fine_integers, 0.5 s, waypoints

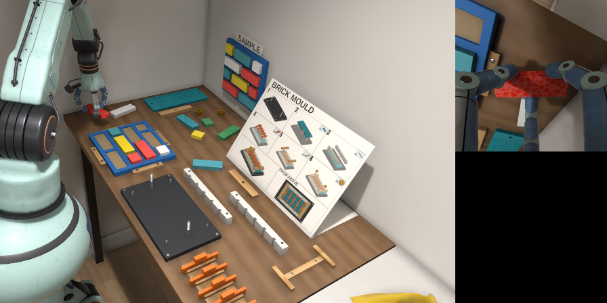R 272 469 65, 0 0 -100, 11 99 0, 43, tips 0 -28 146, 25 14 146, -28 16 146. Base. Camera -111 -809 844, 50 64 -58, 83 -56 9
27189,46854,6493,1706,31339,6,4286,0,-2769,14612,2504,1364,14606,-2761,1636,14647,0,0,0

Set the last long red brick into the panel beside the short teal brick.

25074,36298,6532,7075,30660,-61,2812,0,-2493,14543,2058,1420,14506,-2113,1230,14470,-43,-34,-1
